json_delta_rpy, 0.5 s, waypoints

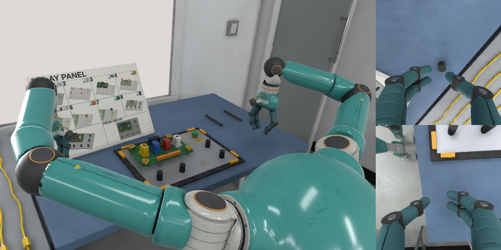R 417 -311 118, 0 0 -100, 100 0 0, 30, tips 0 -24 146, 12 23 147, -12 23 146. L 609 385 77, 0 -1 -100, -52 86 -1, 25, tips 0 21 146, 12 -20 147, -12 -20 146. Base. Camera -208 529 623, 70 -55 -46, -58 -81 8

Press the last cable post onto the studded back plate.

{"right": {"position": {"x": 0.0, "y": -0.2, "z": -0.2}, "rotation": {"roll": 0.1, "pitch": -0.1, "yaw": -0.5}, "grip": 0.23, "thumb": {"thumb_x": 0.0, "thumb_y": 0.1, "thumb_z": 0.1}, "index": {"index_x": 0.0, "index_y": 0.3, "index_z": 0.1}, "middle": {"middle_x": 0.0, "middle_y": 0.7, "middle_z": 0.5}}, "left": {"position": {"x": 8.9, "y": 15.3, "z": -12.1}, "rotation": {"roll": 0.0, "pitch": 0.1, "yaw": -0.1}, "grip": 0.20, "thumb": {"thumb_x": 0.0, "thumb_y": -0.4, "thumb_z": -0.2}, "index": {"index_x": 0.0, "index_y": -0.3, "index_z": 0.1}, "middle": {"middle_x": 0.0, "middle_y": 0.7, "middle_z": 0.2}}, "base": {"forward": 0.1, "left": -0.3, "turn_left": 0.0}}
